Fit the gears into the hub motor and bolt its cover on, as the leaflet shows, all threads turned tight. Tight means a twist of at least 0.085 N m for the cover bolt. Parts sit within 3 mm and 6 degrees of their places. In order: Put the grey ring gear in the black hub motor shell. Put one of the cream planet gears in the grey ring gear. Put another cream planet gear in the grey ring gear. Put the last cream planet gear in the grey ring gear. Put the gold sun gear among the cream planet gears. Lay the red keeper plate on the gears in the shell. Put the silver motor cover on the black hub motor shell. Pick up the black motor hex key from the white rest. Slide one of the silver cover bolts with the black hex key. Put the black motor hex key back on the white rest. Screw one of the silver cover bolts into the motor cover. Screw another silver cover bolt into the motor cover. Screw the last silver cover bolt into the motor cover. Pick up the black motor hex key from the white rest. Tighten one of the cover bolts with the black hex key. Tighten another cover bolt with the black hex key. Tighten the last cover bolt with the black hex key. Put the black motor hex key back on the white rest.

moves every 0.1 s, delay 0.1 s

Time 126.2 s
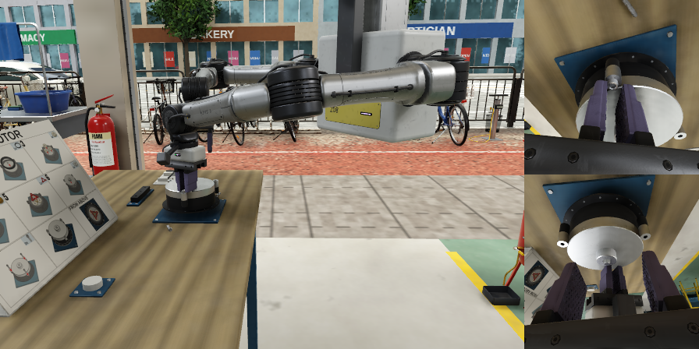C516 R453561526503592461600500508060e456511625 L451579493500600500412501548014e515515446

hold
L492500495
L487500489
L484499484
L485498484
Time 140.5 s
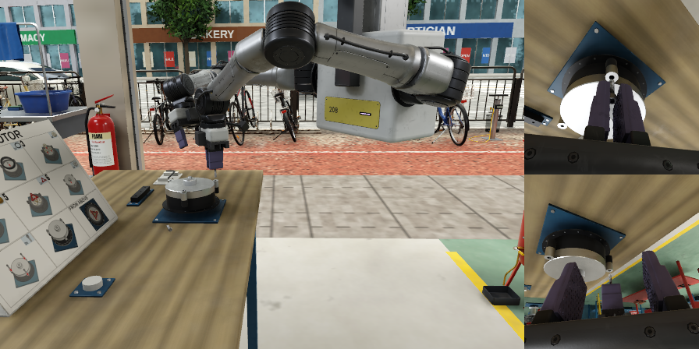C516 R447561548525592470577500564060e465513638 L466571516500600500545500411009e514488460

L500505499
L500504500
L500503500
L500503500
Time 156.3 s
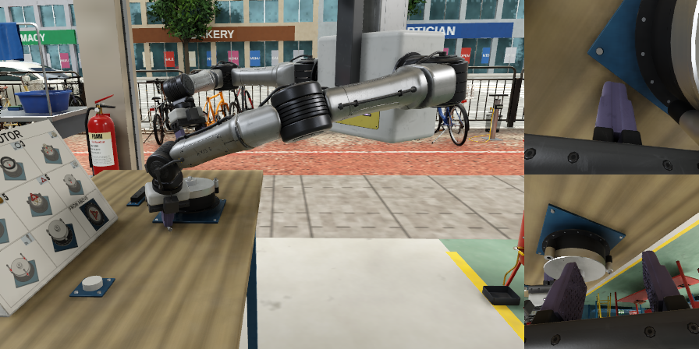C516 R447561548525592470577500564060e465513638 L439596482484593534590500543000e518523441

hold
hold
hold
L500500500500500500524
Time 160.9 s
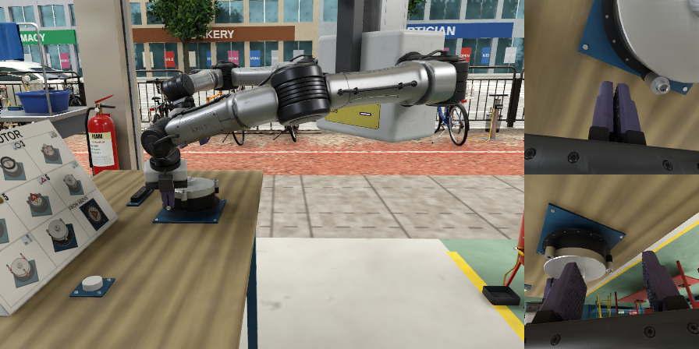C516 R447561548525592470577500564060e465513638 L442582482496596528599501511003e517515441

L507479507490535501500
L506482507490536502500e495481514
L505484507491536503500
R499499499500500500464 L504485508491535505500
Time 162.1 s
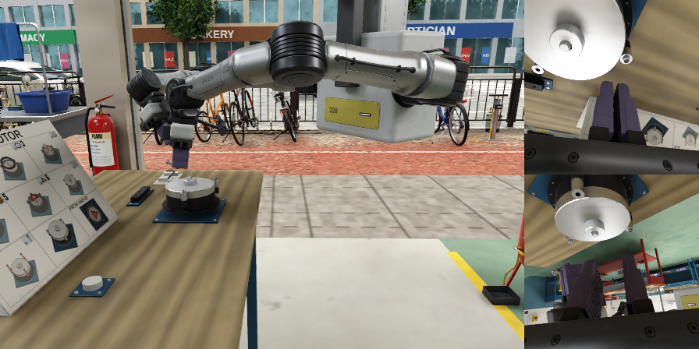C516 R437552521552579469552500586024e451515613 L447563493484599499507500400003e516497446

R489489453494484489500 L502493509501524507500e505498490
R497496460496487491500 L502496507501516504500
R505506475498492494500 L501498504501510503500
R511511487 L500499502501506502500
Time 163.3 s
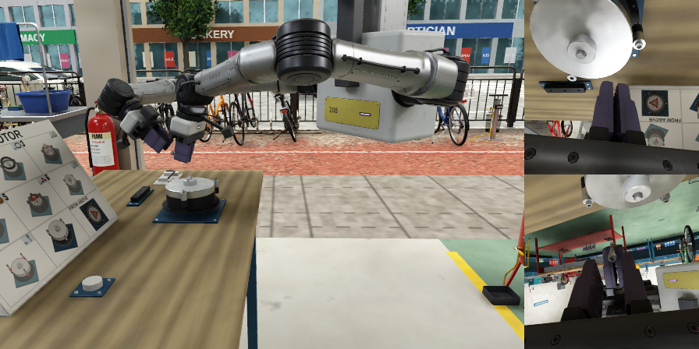C516 R438552500571567477530500595021e445520582 L448560497475597508470500405003e519496441

R510510497
R505504499
hold
R500500500
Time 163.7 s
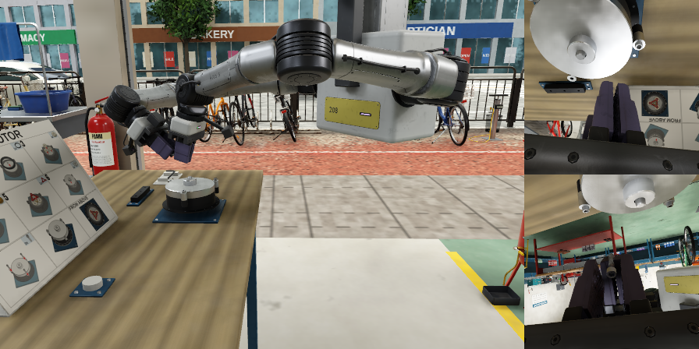C516 R442556499571567478530500595021e446522582 L448560497475597508470500405003e519496441

R500500500500500500479
hold
R500500500
hold
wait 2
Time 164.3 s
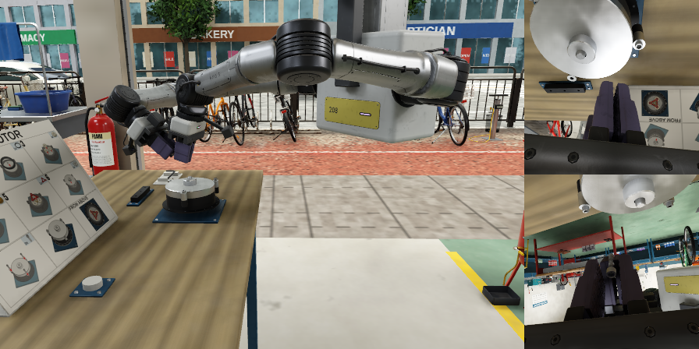C516 R442556499571567478530500595014e446522582 L448560497475597508470500405003e519496441

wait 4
L500500500500500500517
hold
hold
hold
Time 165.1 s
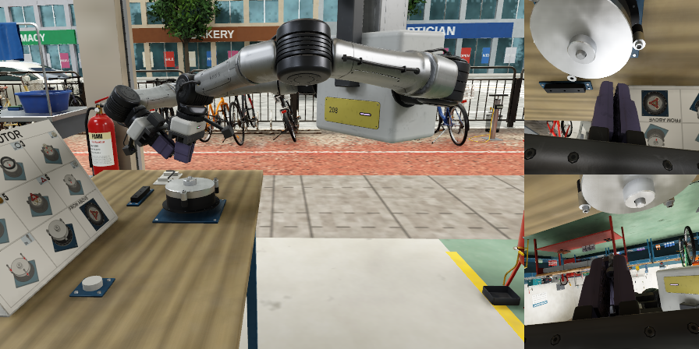C516 R442556499571567477530500595009e446522582 L448560497475597508470500405006e519496441

hold
hold
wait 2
L503488498500503500500
L507478495500507501540
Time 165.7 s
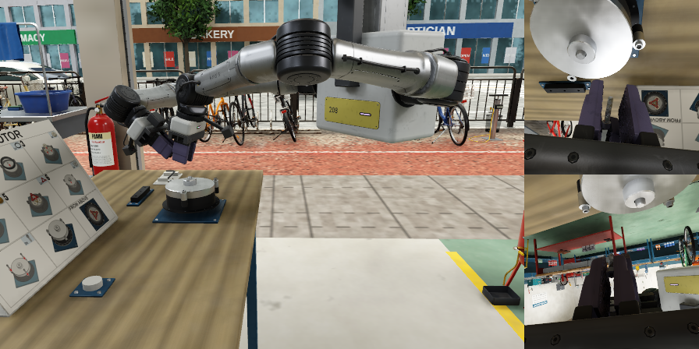C516 R442556499571567478530500595009e446522582 L448560497475597508470500405020e519496441

L510481489501518503500
R500500500500499501500 L511490485503528504500
R499502503501496503500 L510502484503533504500e514515473
R498504506502493507500e499492499 L508512485503534504500e511522477
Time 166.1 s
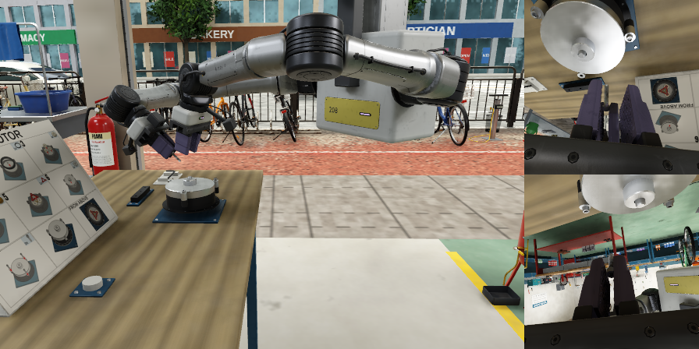C516 R442556499571567478529501596009e446522582 L452553493475595516447500415027e524495432

R497507511503488513500e499488500 L506517488504533503500e509526482
R495509516503483519500e499487502 L504517489504529503500
R494511518502480522500e500488507 L503513492503521502500
R493511519501479524500 L502508494502513501500
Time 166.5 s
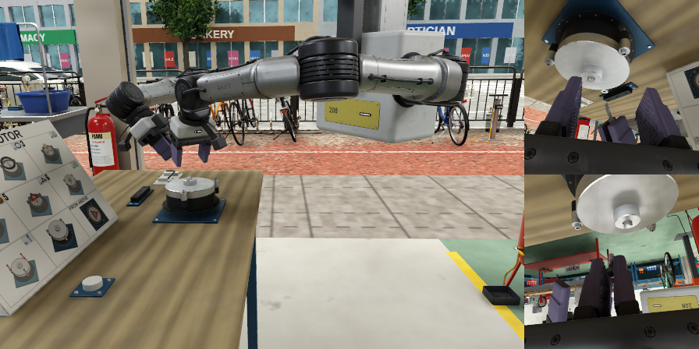C516 R440559504560580492512501599009e445518582 L455559487481593532414500450060e528505424

R492510519499479524500 L501504498
R492511518497478524500
R492510517495479523500 L500500501500500500500
R493509515494480522500
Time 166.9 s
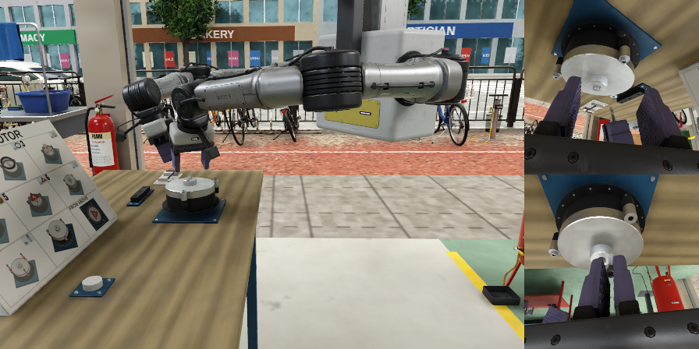C516 R437564512528596505480501598009e445514588 L455561486484592536408500460060e529508423

R495510511495485517500 L500500500
R497511507496489511500
R498507503
R499502501499499501500
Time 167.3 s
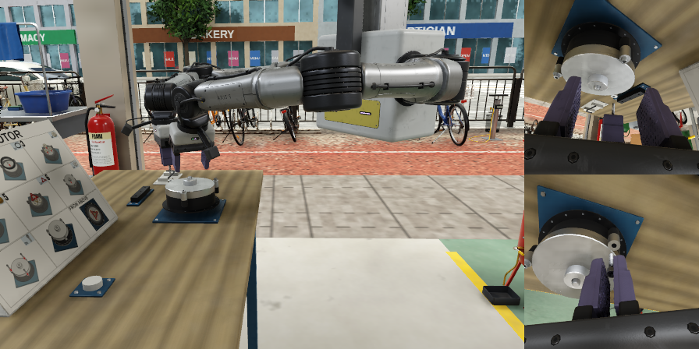C516 R435568517501600501457500590009e446514597 L455561486484592536408500460060e529508423

hold
R500500500
R500500500500500500500
hold
R500500500
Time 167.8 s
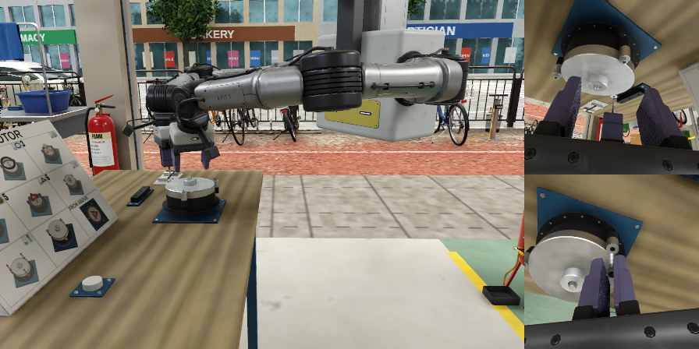C516 R434569517500600500456500590009e447515598 L455561486484592536408500460060e529508423

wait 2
R500503501e500498501
R500505501e500498501
R501505501
R501505500
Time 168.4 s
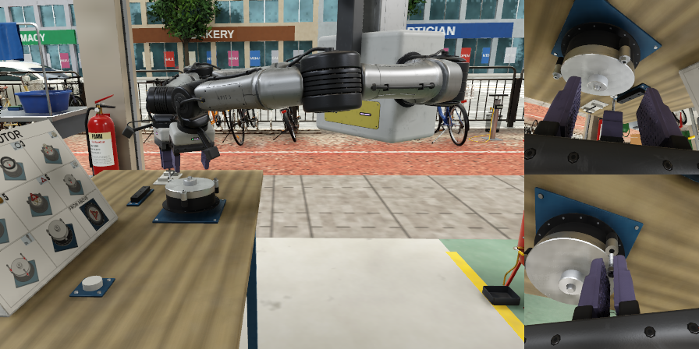C516 R434570517500600500456500590009e446514598 L455561486484592536408500460060e529509423

R500506500
R499504500
R500503500
R500503500
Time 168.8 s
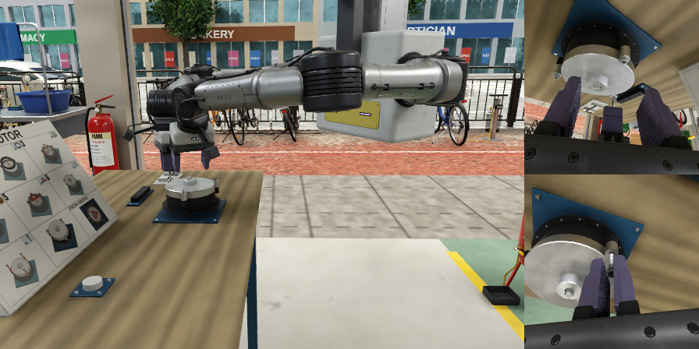C516 R434572517500600500456500590009e447515598 L455561486484592536408500460060e529509423

R500504500
R500504500
R500505500
R500506500
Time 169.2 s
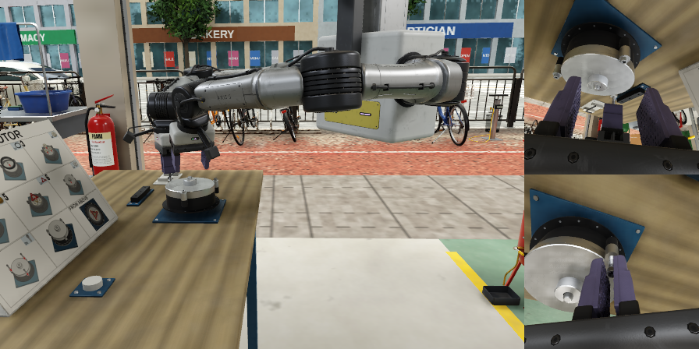C516 R434574517500600500456500590009e447516597 L455561486484592536408500460060e529509423

R500506500
R501506500
R500506500
R500505500
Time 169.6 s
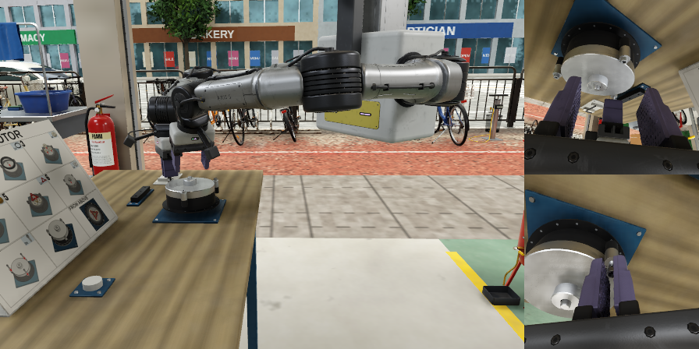C516 R435576517500600500456500590009e447517597 L455561486484592536408500460060e529509423

R500505500
R500505500
hold
R500500500
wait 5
R500500500500523500500
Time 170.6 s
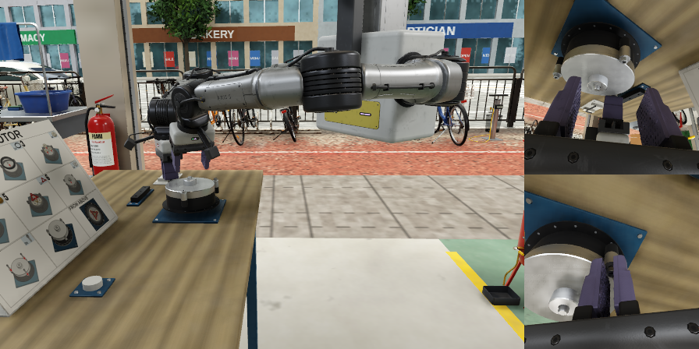C516 R435578517500600500456500590009e447518597 L455561486484592536408500460060e529509423

R500500500500547500500
R500500500500556500500
R500500500500556500500e500500500
R500500500500557500500
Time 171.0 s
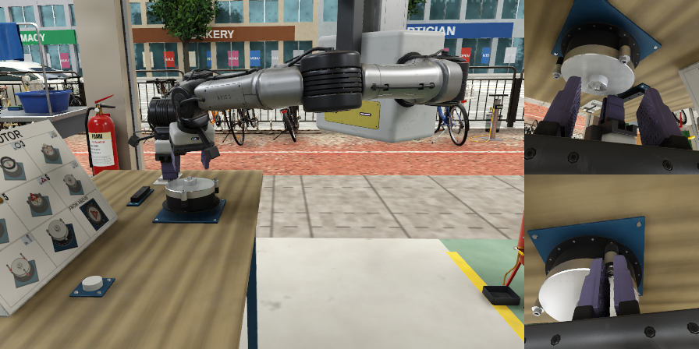C516 R435578517500600500509500600009e447520597 L455561486484592536408500460060e529509423

R500500500500557500500
R500500501500556500500
R500500501500552500510e500500500
R500500501500533500504
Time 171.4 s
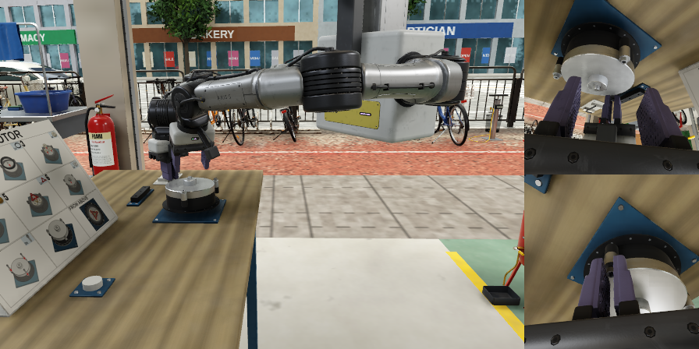C516 R435578517500600500581500559009e447521597 L455561486484592536408500460060e529509423

R500500501500512500500
hold
hold
hold
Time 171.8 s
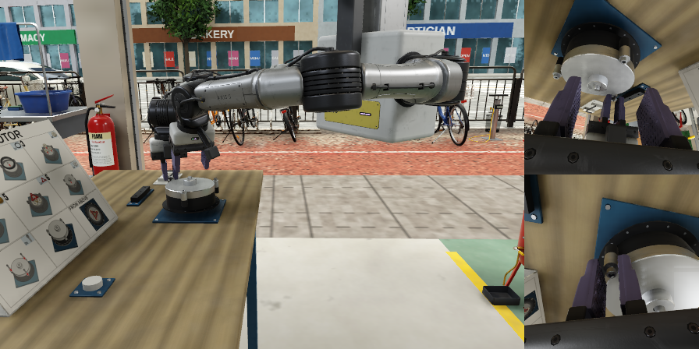C516 R434578517500600500595500532019e447520597 L455561486484592536408500460060e529509423

hold
hold
hold
R496501498
R493502496
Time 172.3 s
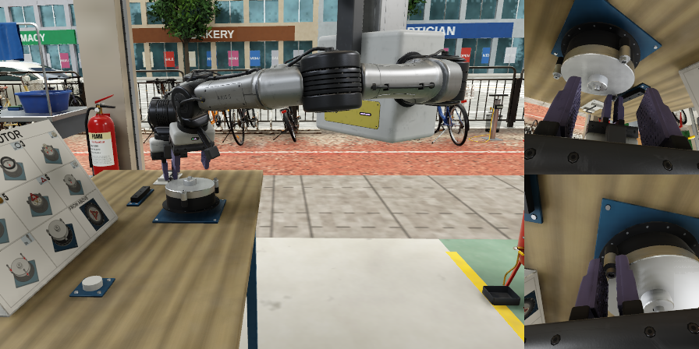C516 R435578517500600500595500533013e447520597 L455561486484592536408500460060e529509423

R496502490
R499500484
R505499488
R509498497
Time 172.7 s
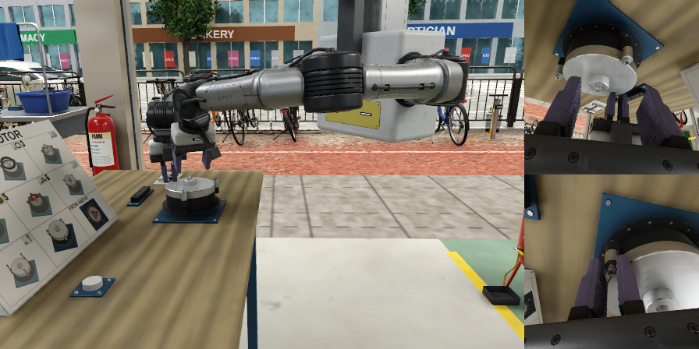C516 R435579515501600501595499533015e446521594 L456561486485592536408500460060e529509423

R507499509499500500500
R501500518
R500501523
R499501521
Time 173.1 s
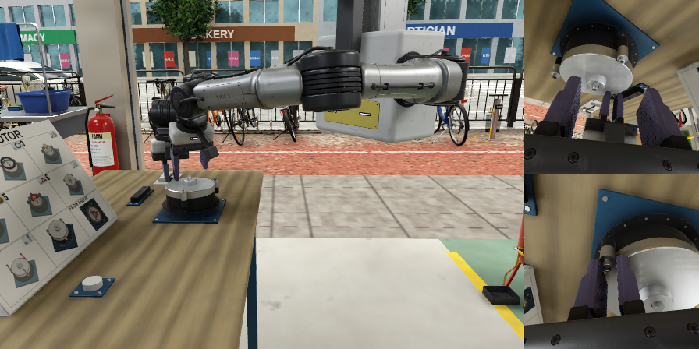C516 R436578515499600499594501533014e447521597 L455561485484592536408500460060e529509423

R495502512
R491502502
R493501491
R498499482
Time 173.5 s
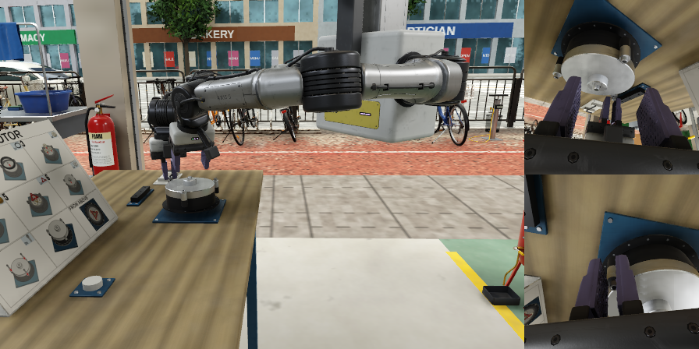C516 R433579521500600499595500532013e448521601 L455561486484592536408500460060e529509423

R501498477e496498479
R502498478
R505498487
R509498498
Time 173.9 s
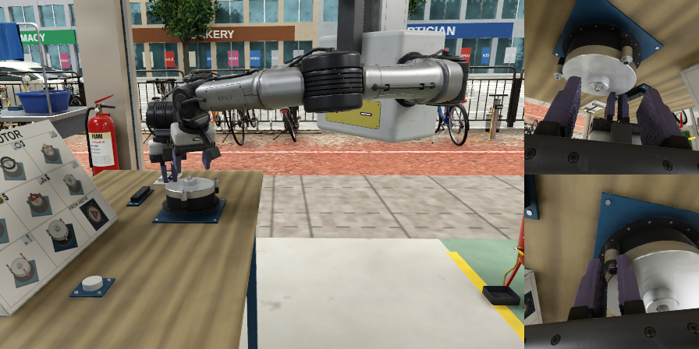C516 R435579515501600501595499533015e446521594 L456561486485592536408500460060e529509423

R507499509
R501500518
R500501523
R499502522
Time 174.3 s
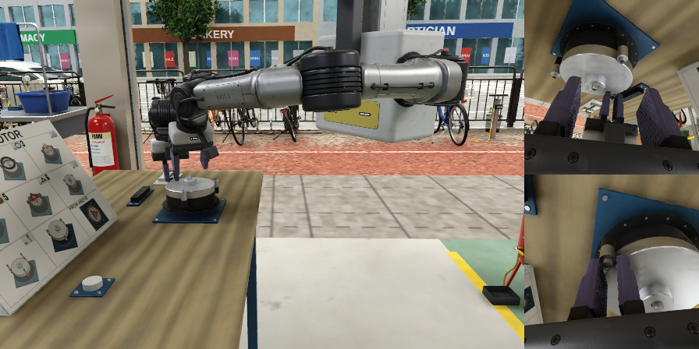C516 R436578515499600499594501533014e447521597 L455561485484592536408500460060e529509423

R494502513
R491502502
R494501490
R498499482
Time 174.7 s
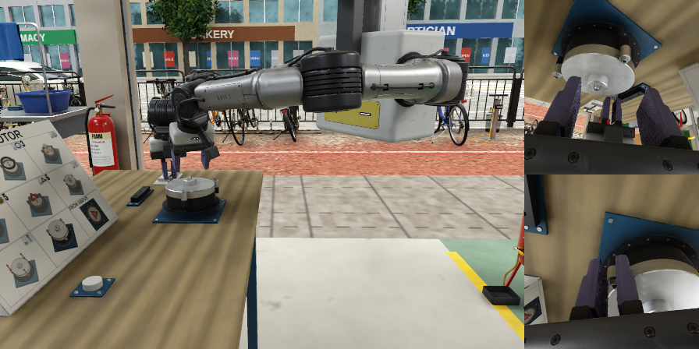C516 R433579521500600499595500532013e448521601 L455561486485592536408500460060e529509423

R500499478
R501498479
R506498487e498496490
R510498496e500497501
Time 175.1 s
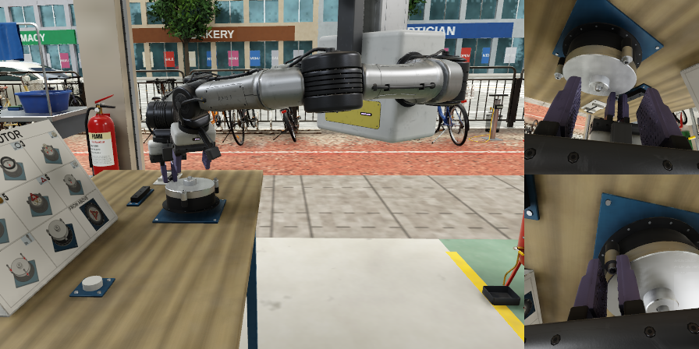C516 R435579515501600501595499533015e447522594 L456561486485592536408500460060e529509423

R508499501e500498502
Re500499501
R504501502
R504501502
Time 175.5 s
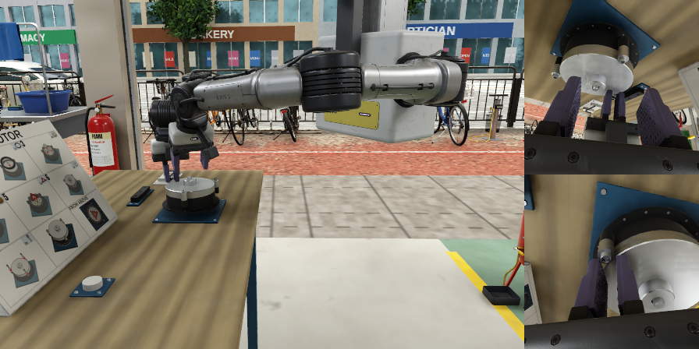C516 R436578513499600499594501533014e446520594 L455561486484592536408500460060e529509423

R504501504
R502501510
R501501518
R499502522
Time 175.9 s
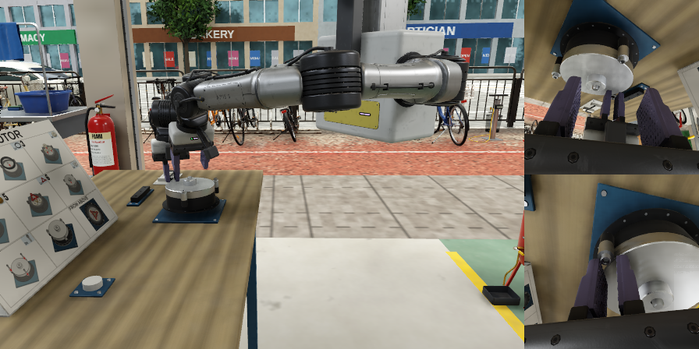C516 R436578514499600499594501533014e447520596 L455561485484592536408500460060e529509423

R499503522
R495502512
R491502501
R494501490
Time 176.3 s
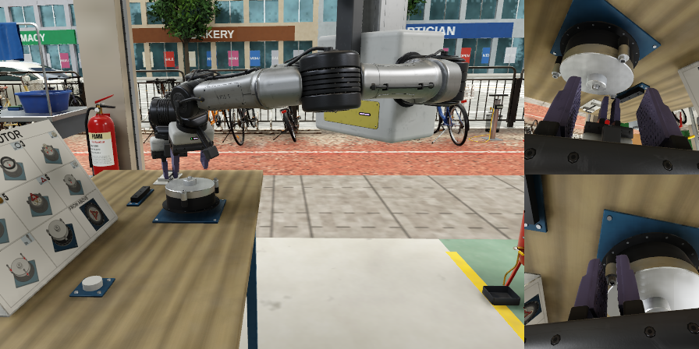C516 R433578521499600499595501532013e448520601 L455561486484592536408500460060e529509423

R499500483
R500499478
R501498479
R506498487
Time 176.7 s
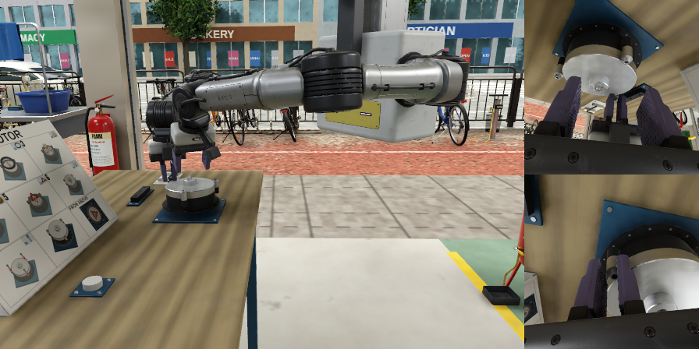C516 R434579517501600501594499533015e447521596 L456561486485592536408500460060e529509423

R510498496
R507499508
R501500518
R499501523
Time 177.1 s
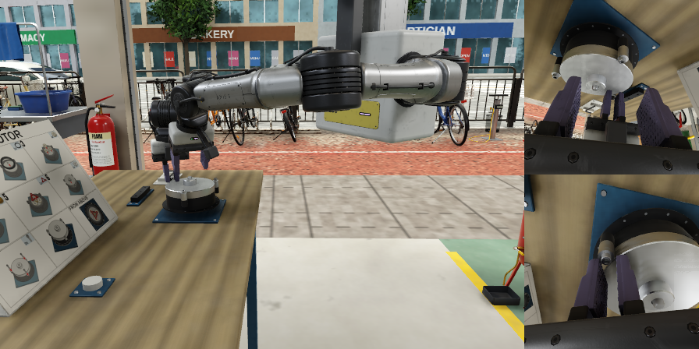C516 R436578514500600499594501533014e446521595 L455561485484592536408500460060e529509423

R499502522
R495502511
R492502499
R494501489
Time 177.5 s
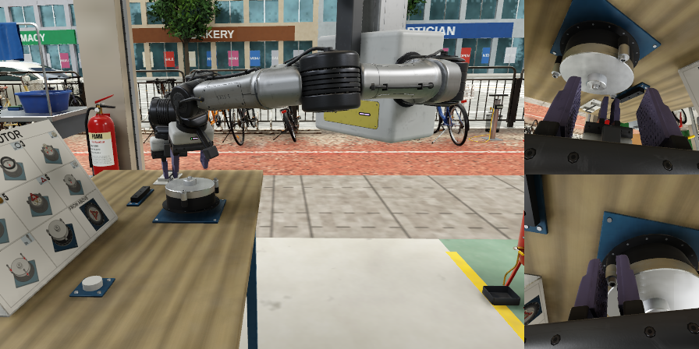C516 R433578522499600499595501532013e448521602 L455561486484592536408500460060e529509423

R498500483e496496482
R500499478e496496480
R501498478e497499482
R507498484e499502492
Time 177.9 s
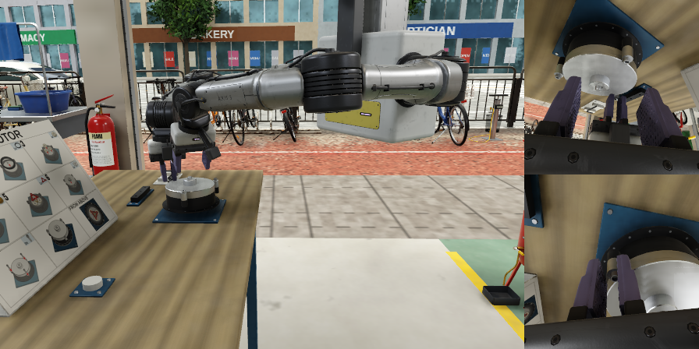C516 R434579517501600501594499533015e447520596 L456562487485592536408500460060e529509423

R510498495
R507499508
R501501519
R499502523
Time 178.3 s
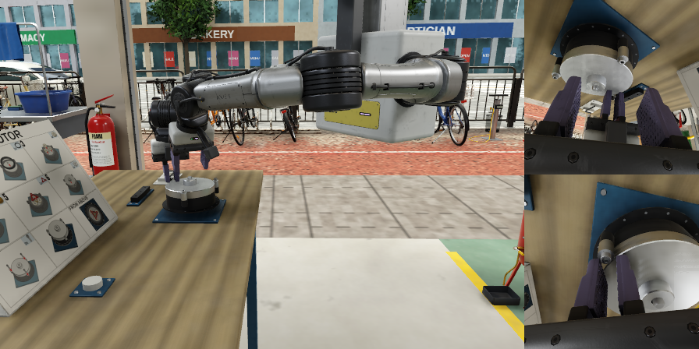C516 R436578514500600499594501533014e446521595 L455561485484592536408500460060e529509423

R500502521
R499502510
R498502500
hold
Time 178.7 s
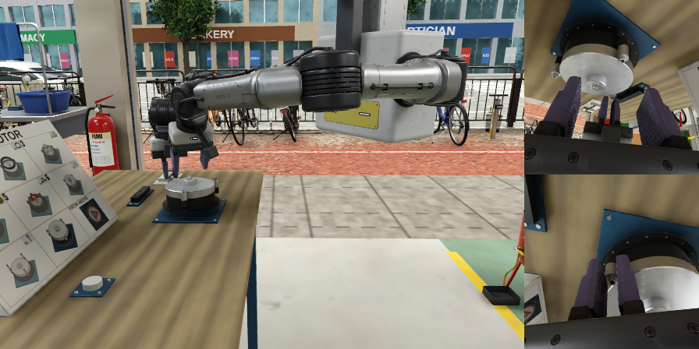C516 R434578521499600499595501532014e448520601 L455561486484592536408500460060e529509423

R499500498
hold
hold
R500489504500500501537 L508500494498500499500
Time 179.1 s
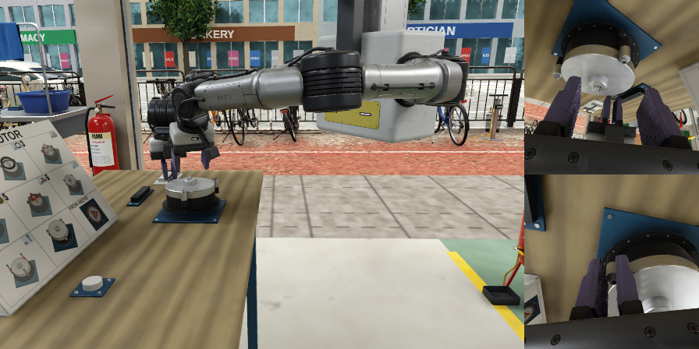C516 R433579520500600500595500532013e447521600 L455561486484592536408500460060e529509423

R499480512500502502500 L517500487496500498500
R496486530498505506500 L528499477493500497500
R495500548497507509500 L538499470491500496500e524484476
R495508558497508510500 L546500465490500495500e530481473
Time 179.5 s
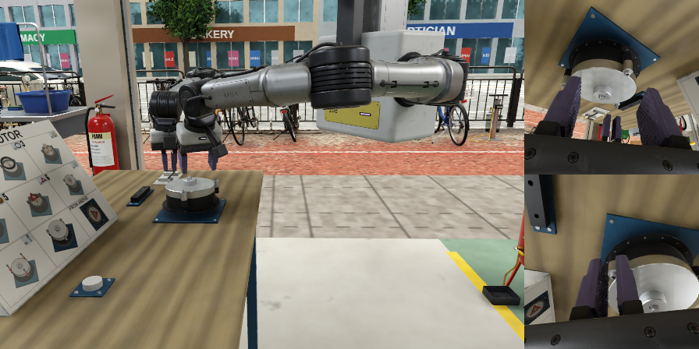C516 R432573526495600498596505529013e449518607 L462561480487594530408500460060e533506418

R495511560498508511500 L548499462489500495500e532482474
R494511558498508511500 L548498460488500495500e534482476
R493511559498509512500 L548498460488500494500e534485478
R494511560499509512500 L545499465489500494500e532488481
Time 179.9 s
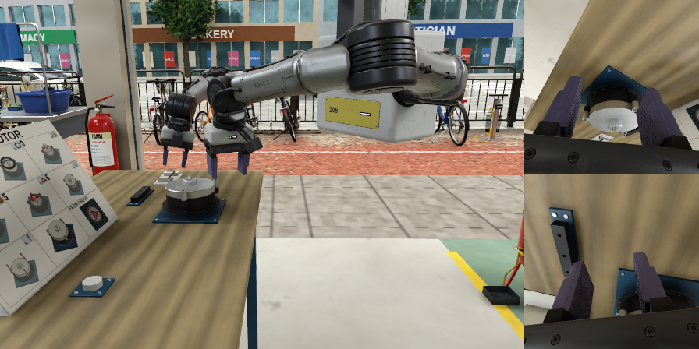C516 R430577552479598496596522517049e460518631 L482560464493599515408499460060e547498407

R495510559499508511500 L538499471491500496500e529488485
R494510559499508511500 L526500479494500497500
R493510557500508511500 L514499488496500498500
R494508550500507510500 L505499495
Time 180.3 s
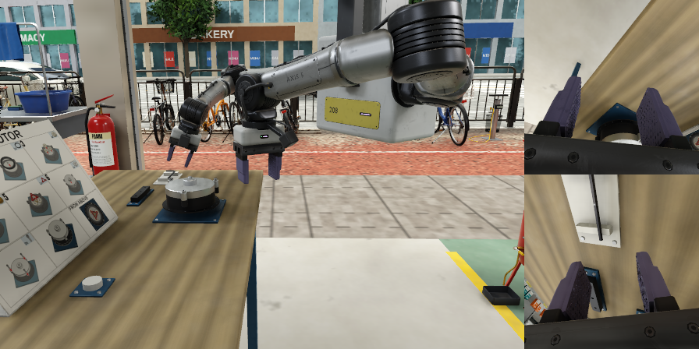C516 R427582578462592498592538504050e476516651 L498560452499600502409500460060e560494400

R495506540500506508500
R497504525500504505500
R499503513501502503500
hold
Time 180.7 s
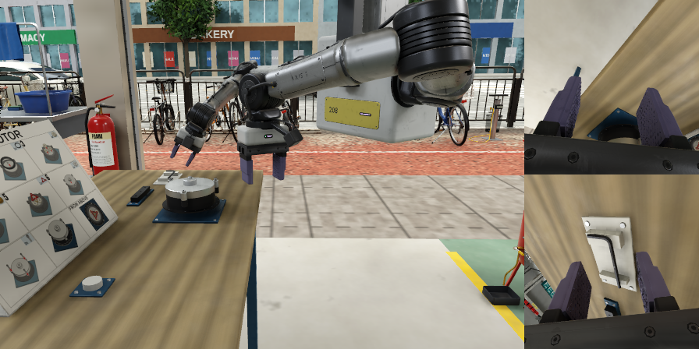C516 R425585595451587501587549496050e487513659 L500560450499600500409500460060e561493400

R500500501
hold
hold
hold
hold
